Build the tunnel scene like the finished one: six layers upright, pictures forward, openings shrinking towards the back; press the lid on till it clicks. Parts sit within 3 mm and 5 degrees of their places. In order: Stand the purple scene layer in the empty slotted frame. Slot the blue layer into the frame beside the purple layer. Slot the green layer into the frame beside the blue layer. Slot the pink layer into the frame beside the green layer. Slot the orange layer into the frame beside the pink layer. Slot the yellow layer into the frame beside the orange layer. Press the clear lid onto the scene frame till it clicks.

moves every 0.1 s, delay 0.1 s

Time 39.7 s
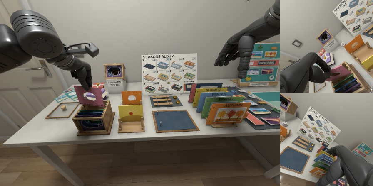C533 R572528328500600500511500599096t515488623i521606624m504606625r487607622l472604602e615522255 L443549340490599506509507401000t514462624i524450625m506447625r490457556l478458551e385525272

L501501499t504484494m500507496
L501504499501496500500
L500505499
L500505499
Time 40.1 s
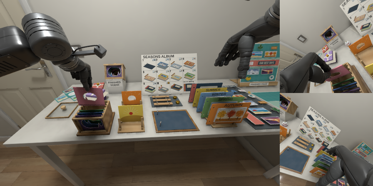C533 R572528328500600500511500599096t515488623i521606624m504606625r487607622l472604602e615522255 L443550340489599507519509402000t515462624i524450625m506448624r490457556l478458551e386525273

L501505499
L502505499
L502506499
L500506499500500499500
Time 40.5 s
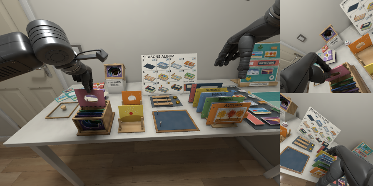C533 R572528328500600500511500599096t515488623i521606624m504606625r487607622l472604602e615522255 L444552340489599507519509402000t515462624i524450625m507448624r490457556l478458551e386525274

L498507499500500498500
L496506499500500497500
L497504498
hold
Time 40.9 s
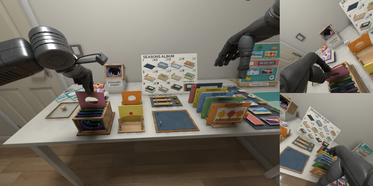C533 R572528328500600500511500599096t515488623i521606624m504606625r487607622l472604602e615522255 L443555340492599507519508402000t515462624i524450625m507447624r490457556l478458551e384528273

hold
hold
L497509500499500497500e494505496
L494520501499500494500e489511493
L494531500
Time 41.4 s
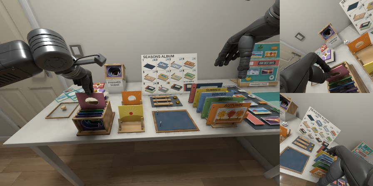C533 R572528328500600500511500599096t515488623i521606624m504606625r487607622l472604602e615522255 L442558340494600506519507402000t515462624i524450625m507448624r490457556l478458551e382529272

L497535499
L500536499
L501532499
L501520499
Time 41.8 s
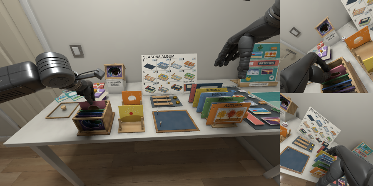C533 R572528328500600500511500599096t515488623i521606624m504606625r487607622l472604602e615522255 L441572340497600506519507402000t515462624i524450625m507447624r490457556l478458551e380536271

hold
hold
hold
hold
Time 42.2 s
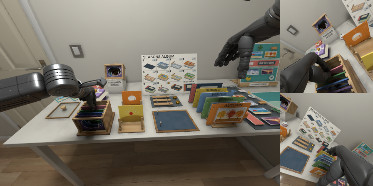C533 R572528328500600500511500599096t515488623i521606624m504606625r487607622l472604602e615522255 L442575340497600506519507402000t515462624i524450625m507447624r490457556l478458551e380536272

L500500499t502491497i499502499m499503498
L500501499t500501500i500499500m500501500
Lm500499500
L500498499t500501500i500498501m500498500
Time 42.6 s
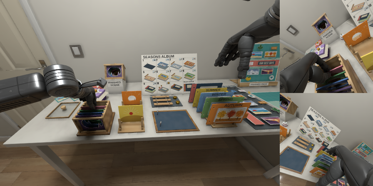C533 R572528328500600500511500599096t515488623i521606624m504606625r487607622l472604602e615522255 L441576340497600506519507402001t514464625i523451625m506447625r490457556l478458551e380537272

L500492499t500501500i500496501m500497500
L501486500t501502500i501493502m500497500
L507478504499501499500t501506500i501487500m500494501r500502504l501502502e508487504
L515475511498502499500i500488500l501503503
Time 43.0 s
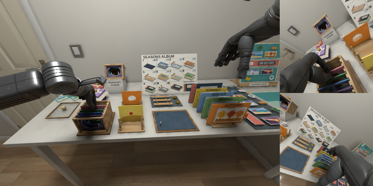C533 R572528328500600500511500599096t515488623i521606624m504606625r487607622l472604602e615522255 L442572341498600506519506402008t515467625i524445627m506443625r490457556l478459551e381535272

L529480523496503499500t500502500i500490500r500502507l500502505
L541491533495504499500t500499500i500498499m500498500l500501504
L547498539494505499500
L548499539494505499500r500500502l501500502
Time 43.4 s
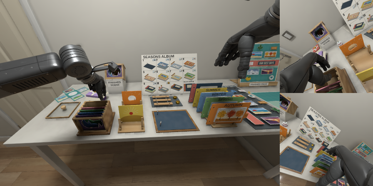C533 R572528328500600500511500599096t515488623i521606624m504606625r487607622l472604602e615522255 L456567352499600499514499401015t515469625i524438626m506439625r490459563l478461557e394529283

L548498539494505499500r500500502e554495534
L548499539495505498500r500500502l500500502e557497531
L548499539495505498500r500500502l500500502e561500528
L545500537495504498500
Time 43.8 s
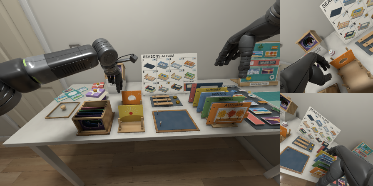C533 R572528328500600500511500599096t515488623i521606624m504606625r487607622l472604602e615522255 L474567367500600490507490401015t515468625i524439625m506439625r490459565l479461559e416527296

L535506527496503499500
L522512516498502499500
L509511506
hold
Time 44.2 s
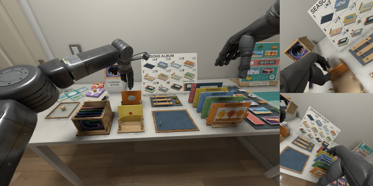C533 R572528328500600500511500599096t515488623i521606624m504606625r487607622l472604602e614522255 L485570375501599485504485401015t515468625i524439625m506439625r490459566l479461559e430530301

hold
hold
L499499500
hold
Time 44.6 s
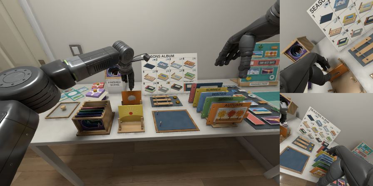C533 R572528328500600500511500599096t515488623i521606624m504606625r487607622l472604602e614522255 L485570375501599486504486401015t515468625i524439625m506439625r490459566l479461559e430531301

hold
L499508498500500501500
L499516498t500496500i500502500m500503500
L499517498t500494500i500504500m500505500
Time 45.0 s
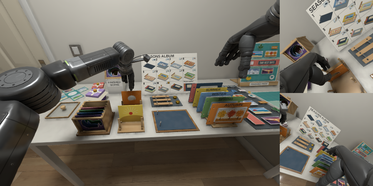C533 R572528328500600500511500599096t515488623i521606624m504606625r487607622l472604602e614522255 L485573375501599486504486401014t515468625i524439625m506439625r490459566l479461559e429532301

L498511498t500494500i500504500m500505500
L499504498t500494500i500505500m500505500
Lt500494500i500505500m500505500
Lt500494500i500505500m500505500
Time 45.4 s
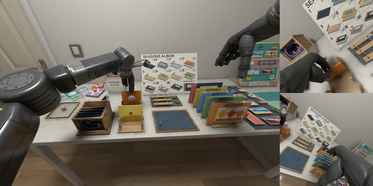C533 R572528328500600500511500599096t515488623i521606624m504606625r487607622l472604602e615522255 L485576375501599486504486401001t515461625i524444625m506445626r490459566l479461559e428533301

Lt500499499i500505500m500501499
Lt500493497i499502499m500503498
Lt501487495i498503498m499505497r500500497l500499498
L499493500t502482493i498505497m499507497l501500497
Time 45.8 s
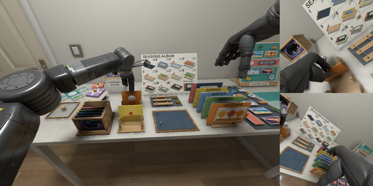C533 R572528328500600500511500599096t515488623i521606624m504606625r487607622l472604602e614522255 L485577375500599486504486401000t515460625i524446625m507446625r490459565l479461559e428533302

L499485501t502483494l501499497
L499472503r500500497l501499497
Re499500502 L499461503501501500500e514483496
L500452500505501501500t502485494m500507496r500500497l500500498e510478493
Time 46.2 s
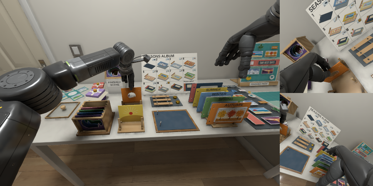C533 R572528328500600500511500599096t515488623i521606624m504606625r487607622l472604602e615522255 L485568376501599486504486401000t515459624i523446625m506446626r490459561l479460555e431530301

L499447494509502501500i499507497r500500497l500500498e499475489
L493448485513502502500
L485453479514503502500t501485495r500499497l500499498
L472469472511502503500
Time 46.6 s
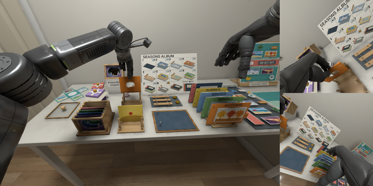C533 R572528328500600500511500599096t515488623i521606624m504606625r487607622l472604602e614522255 L482549372498600501501501400000t515459624i524446625m507446625r490459558l479460553e426520295

L460488469
L453500467501500502500i498506498r499499499l500499499e449499478
L452503467500500502500
L452503466499500503500
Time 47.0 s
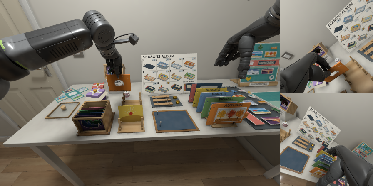C533 R572528328500600500511500599096t515488623i521606624m504606625r487607622l472604602e615522255 L467546361495600507500507400000t515459625i524445625m507446625r490458557l478458552e407519287

L453503467
L455503468499500502500
L458503470499500502500
L466502476
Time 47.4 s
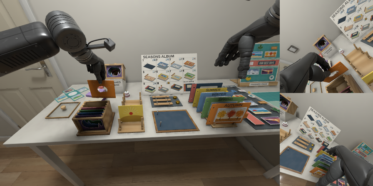C533 R572528328500600500511500599096t515488623i521606624m504606625r487607622l472604602e615522256 L449548349492599506500506400000t515459625i523445625m507446625r490458557l478458551e391524277

L475501482500500502500e481506483
L487500490
hold
L500499499499500500500
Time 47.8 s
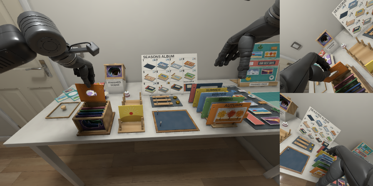C533 R572528328500600500511500599096t515488623i521606624m504606625r487607622l472604602e615522256 L442548344491599506500506400000t515459625i523445625m507446625r490458557l478458551e385526272

hold
hold
L501503498499500499500
L501507498499499498500
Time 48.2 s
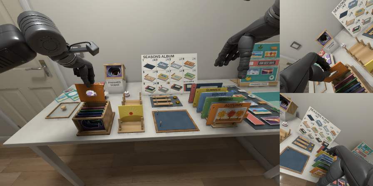C533 R572528328500600500511500599096t515488623i521606624m504606625r487607622l472604602e615522256 L443549344491599505500505400000t515459625i523445625m507446625r490458557l478458551e385526273

L501509498
L500507499
L501505499
L502504499
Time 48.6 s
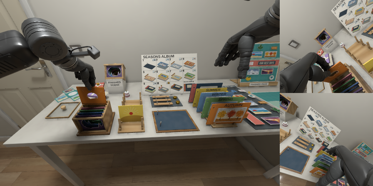C533 R572528328500600500511500599096t515488623i521606624m504606625r487607622l472604602e615522256 L443552344492600505501505400000t515459625i523445625m507446625r490458557l478458551e385527273

L502505499
L501506499500500499500
L498507498500500498500
L497507498500500497500
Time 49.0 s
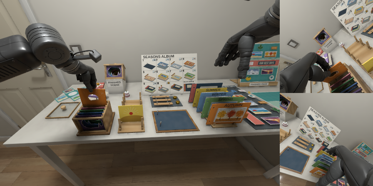C533 R572528328500600500511500599096t515488623i521606624m504606625r487607622l472604602e615522256 L443555344493600504501504400000t515459625i523445625m507446625r490458557l478458551e384529273

L497504499
hold
L500499499
hold
hold
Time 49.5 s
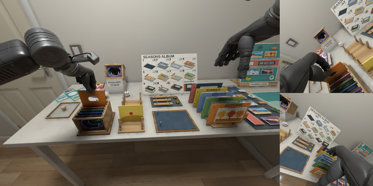C533 R572528328500600500511500599096t515488623i521606624m504606625r487607622l472604602e615522256 L443556344495600504501504400000t515459625i523445625m507446625r490458557l478458551e383530272

L497509498500500497500
L495520498501500495500
L495531498
L498535499501500498500e492512495
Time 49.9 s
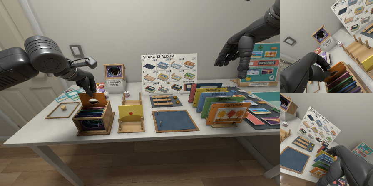C533 R572528328500600500511500599096t515488623i521606624m504606625r487607622l472604602e615522256 L441563344499600505501505400000t515459625i523445625m507446625r490458557l478458551e380534270

L500536499e495511498
L501530499
L500518499
hold
